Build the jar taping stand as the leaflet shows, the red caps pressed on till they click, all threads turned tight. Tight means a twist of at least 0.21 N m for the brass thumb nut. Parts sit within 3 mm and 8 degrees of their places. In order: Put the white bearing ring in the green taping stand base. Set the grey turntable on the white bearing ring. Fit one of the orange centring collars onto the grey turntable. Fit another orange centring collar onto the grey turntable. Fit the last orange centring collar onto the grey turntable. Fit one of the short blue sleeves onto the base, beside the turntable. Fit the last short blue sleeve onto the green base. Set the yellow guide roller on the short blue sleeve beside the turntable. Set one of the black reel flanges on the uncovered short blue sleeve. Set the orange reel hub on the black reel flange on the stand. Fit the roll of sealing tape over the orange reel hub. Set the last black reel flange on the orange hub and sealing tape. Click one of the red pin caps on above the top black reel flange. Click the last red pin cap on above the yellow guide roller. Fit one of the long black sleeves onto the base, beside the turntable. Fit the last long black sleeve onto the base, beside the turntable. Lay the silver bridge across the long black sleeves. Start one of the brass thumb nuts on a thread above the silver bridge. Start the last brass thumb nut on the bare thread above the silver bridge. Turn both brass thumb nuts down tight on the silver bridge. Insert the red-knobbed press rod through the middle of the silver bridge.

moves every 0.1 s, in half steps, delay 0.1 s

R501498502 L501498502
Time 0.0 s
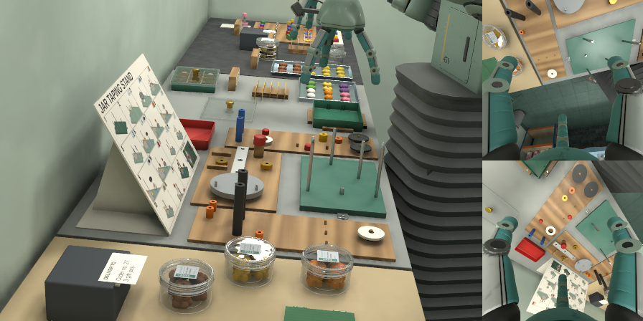C523 R555592703500600500517500401142t500418647i571541647m429541647e567553770 L554590595500600500483500599142t500582647i571459647m429459647e619544569

B501503498
B502512493
R502498499 L502498499 B504524487
B506535480
B508545475
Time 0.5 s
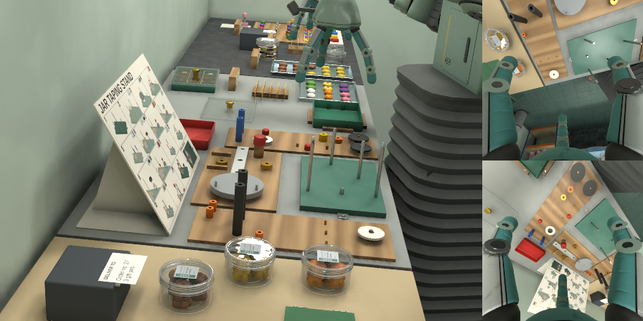C523 R556592701500600499514499401142t500418647i571541647m429541647e568553767 L551590593500600499486501599142t500582647i571459647m429459647e616544565

L503500490 B510553471
B511558468
B512561465
B512562465
B511560466
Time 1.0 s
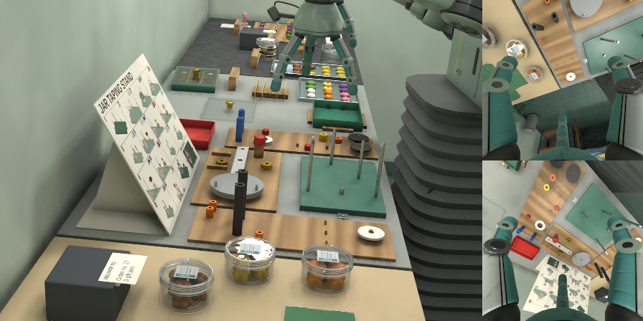C523 R556592682500600500502500400142t500418647i571541647m429541647e576553749 L539590575500600500497500600142t500582647i571459647m429459647e601544543

B510555469
B509548472
B508540477
B506530483
B503519490
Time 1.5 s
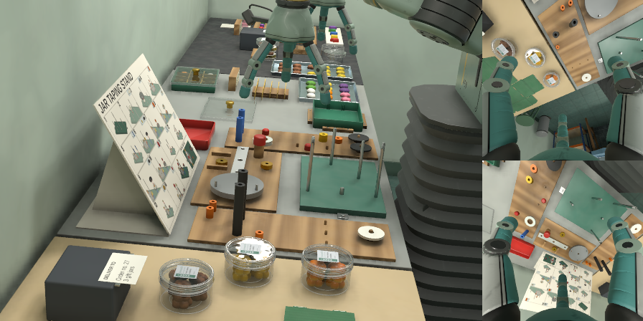C523 R555592667500600500492500400142t500418647i571541647m429541647e582553730 L526591561500600500508500600142t500582647i571459647m429459647e584544523

hold
hold
hold
hold
hold
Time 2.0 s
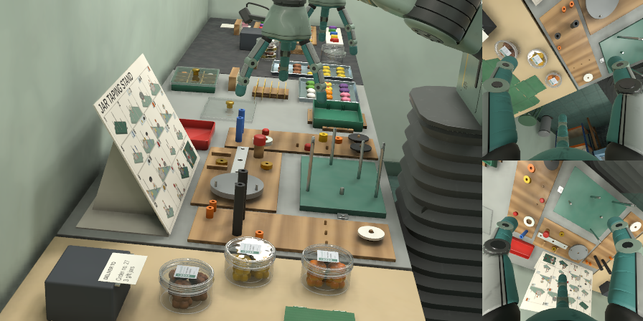C523 R555592666500600500491500400142t500418647i571541647m429541647e583553727 L526590562500600500509500600142t500582647i571459647m429459647e581543519

hold
hold
hold
hold
hold
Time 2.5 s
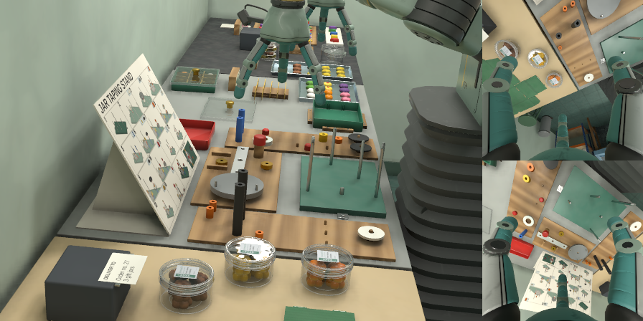C523 R554592665500600500491500400142t500418647i571541647m429541647e582553727 L525590560500600500509500600142t500582647i571459647m429459647e581544519

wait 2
R502496501 L502496501
R502488501e499492498 L504488501e495492505
R504472501e499476498 L504472501e495476505
R504454501e499458498 L504452501e496458505
R504438501e501446496 L504438501e496446507
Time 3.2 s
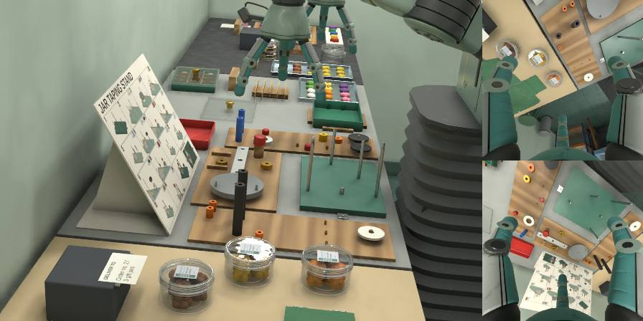C523 R554590665500600500491500400142t500418647i571541647m429541647e582551727 L525589561500600500509500600142t500582647i571459647m429459647e581542519

R504438501e499444496 L504438501e495446509
R502444501e499448498 L504444501e494450507
R502448501e499450498 L502448501e494450507
R502450501e498452499 L501450502e495452505
R504454501e496456499 L501452502e493454504
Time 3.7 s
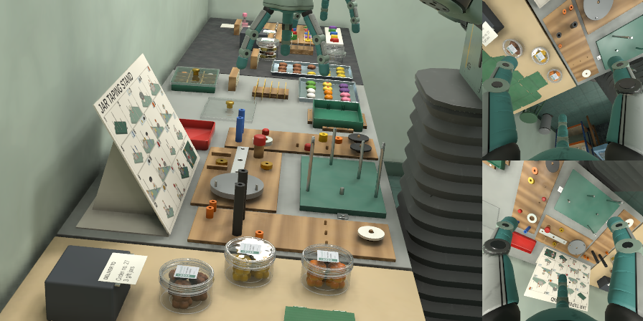C523 R555578665500600500491500400142t500418647i571541647m429541647e583539726 L525576561500600500509500600142t500582647i571459647m429459647e581530519

R504464501e496464501 L504462501e492462500
L504478501
hold
hold
hold
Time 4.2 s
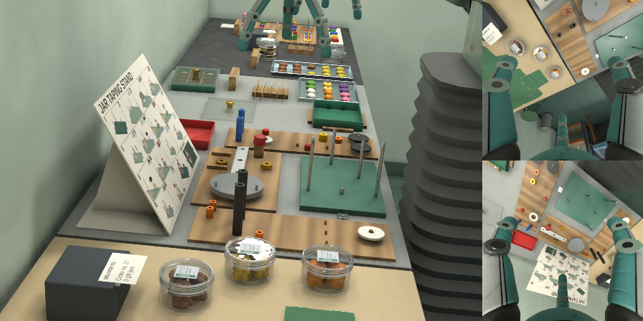C523 R555571665500600500491500400142t500418647i571541647m429541647e582532727 L525570561500600500509500600142t500582647i571459647m429459647e581523519

hold
hold
R498504506t500505500i496498500m504498500 L514512504t500495500i495503500m505503500
R493514511t500512500i490494500m510494500 L526532505t500488500i489506500m511506500
R483530518500498500500t500511500i490494500m510494500 L540562507500502500500t500488500i490506500m510506500
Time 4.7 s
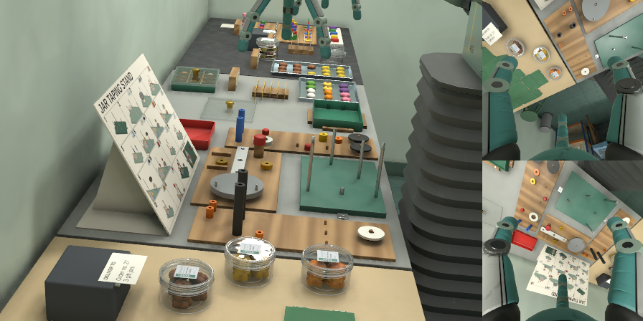C523 R554571666500600500491500400142t500419647i570540647m430540647e582532727 L525570561500600500509500600142t500581647i570460647m430460647e581523519

R475542522500496500500t500509499i491495499m509495499 L554584508500504500500t500491500i491505500m509505500
R468556526500496500500t500506500i491495500m509495500 L563602511t500494500i490506500m509506500
R462564531500496500500t500505500i490494500m510494500 L569610513500504500500t500495500i490506500m510506500
R459570535499496502500t500506500i490494500m510494500 L571612513500504500500t500495500i491506500m510505500
R456574538499494502500t500507500i490494500m510494500 L573614514500504500500t500493500i490506500m510505500
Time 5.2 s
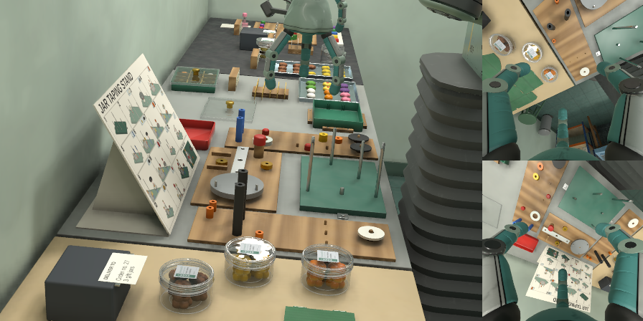C523 R548582670501600500493500400111t500434647i554531647m446531647e582539730 L536589562500600500511500599110t500565647i553469647m446469647e583534510

R456574538499494502500t500508500i490494500m510494500 L573614514500504500500t500492500i490506500m510506500
R456574538500494500500t500508500i490494500m510494500 L573614514500504500500t500492500i490505500m510506500
R457574536500494500500t500508500i490494500m510494500 L572614511500504500500t500492500i490506500m510506500
R457574536t500508500i490494500m510494500 L573614512502504501500t500492500i496502500m504502500
R457574536499496502500t500509500i489494500m511494500 L572616511502504501500t500491500i495503500m505503500
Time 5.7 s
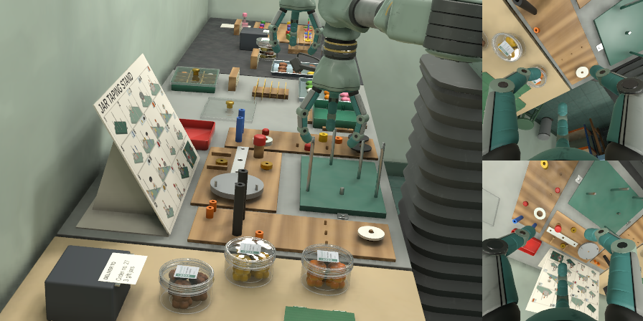C523 R538599678501600500498500400080t500446647i539522647m461522647e582549733 L552615565500600499514501599080t500554647i539478647m461477647e585549504

R457574536499496502500t500511500i489494500m511494500 L573614514500504500500t500490500
R457574536501494502500t500512500i489494500m511494500 L573614514501504498500t500498499i496502499m504503499
R457574536502494501500t500512500i489494500m511494500 L571614513500504500500t500489497i483510495m517510495
R457574536500494500500t500512500i495497500m505497500 L569610513500504500500t500497500i498501500m502501500
R455572535499494502500t500513500i495497500m505497500 L563602511500504500500t500489499i490506498m510505498e493564511
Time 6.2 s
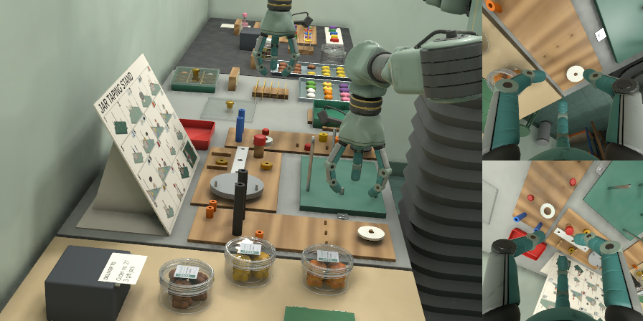C523 R528616686500600500501500400045t500462647i524514647m476514647e581559733 L567641568500600500517500599060t500543646i531482646m469482646e585564502

R456574538t500513500 L554582508t500500501i508495502m492495502e493548511
R457574536499496502500t500503499i493496498m507496498 L540560507502504501500
R457574536500496500500t500510495i484491492m516491492 L524532504
R459570535500494500500t500503500i500500499m500500499
R462564531i504502502m496502502
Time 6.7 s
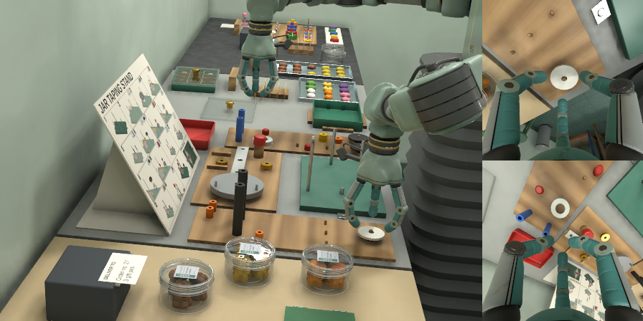C523 R518633694500600499505499400021t500477645i514508645m486508645e579568730 L578659570500600500520500598060t500539646i533481647m467481646e584575504

R470554527501496502500
R476540520i504502502m496502502
R484528514
R492514508499498502500
hold
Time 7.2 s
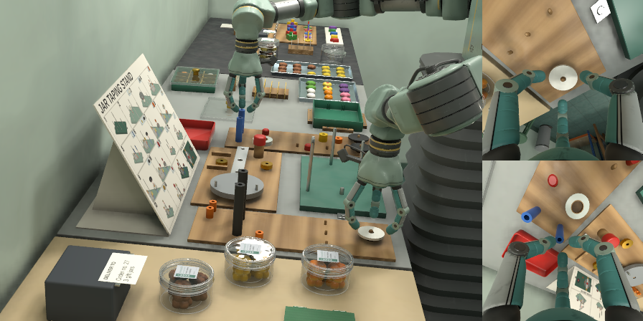C523 R510645700500600500508500400025t500479647i518510647m482510647e576575724 L578659570500600500520500598062t500539646i534480647m466480647e584575504

hold
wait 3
R504496501
R506494502 L504496501
hold
hold
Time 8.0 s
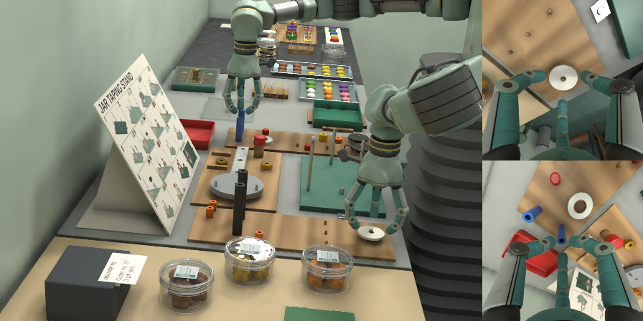C523 R510646700500600500509500400025t500479647i518510647m482510647e576575724 L578659570500600500520500598062t500539646i534480647m466480647e584575504

hold
L502510501
L500520500
R502498499 L500528500498500499500
L502526501
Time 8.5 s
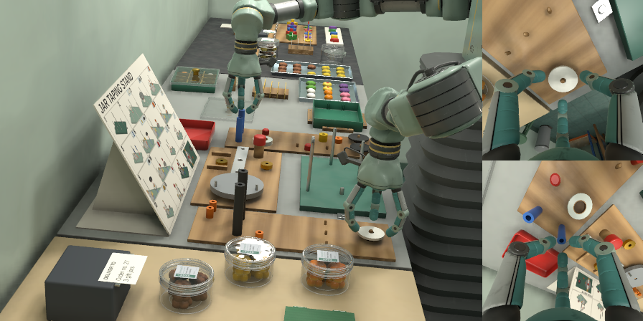C523 R510645700500600500509500400026t500479647i518510647m482510647e576575724 L578661570500600500520500598062t500539646i534480647m466480647e584576505

L502520501
L502512501
L502506501
Lt500496500i496502500m503502500
Lt500489500i490506500m510506500
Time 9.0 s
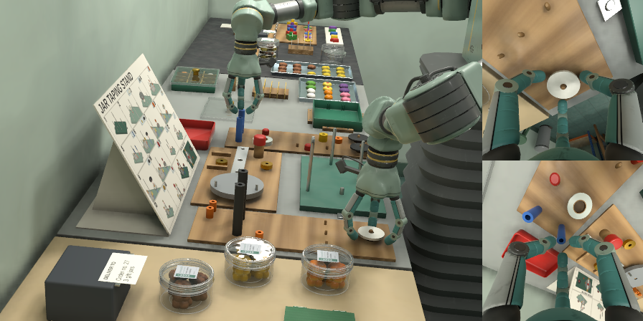C523 R510646700500600500509500400026t500479647i518510647m482510647e576575724 L578665570500600499520501598062t500539646i534480647m466480647e583578506

L502498501500502500500t500489500i490506500m510506500
Lt500489500i490506500m510506500
L502494501500502500500t500499499i498501499m502501499
L502482501t500495498i493505497m506503497
L502464501t500491496i487508494m511506495
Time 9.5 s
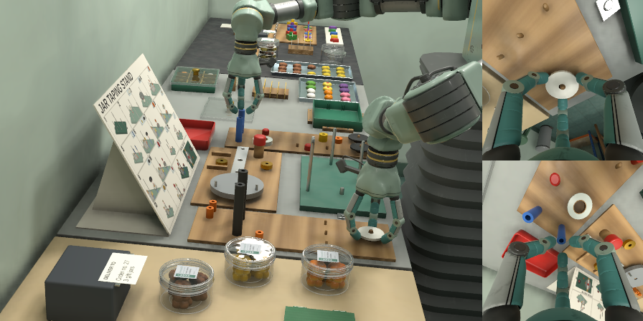C523 R510646700500600500509500400026t500479647i518510647m482510647e576575724 L578665570500600499521500598048t500532647i528483648m473485647e583578506

L500438506t500487495i484510493m514508494
L500418516t500488496
L495410542500502500500
L492416568500504500500i486510494
L487440592500506500500m514506495
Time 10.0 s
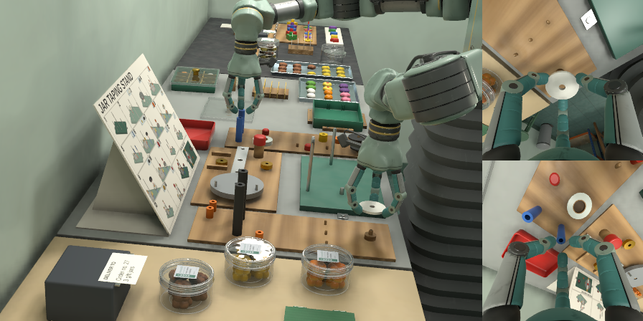C523 R510645700500600500509500400026t500479647i518510647m482510647e576575724 L577650574500600500521500598046t500531646i527484647m474486646e582571506

L483468607500506500500
L480496617500506500500
L482516618500506500500
L483532616500506500500
L485540610500506500500
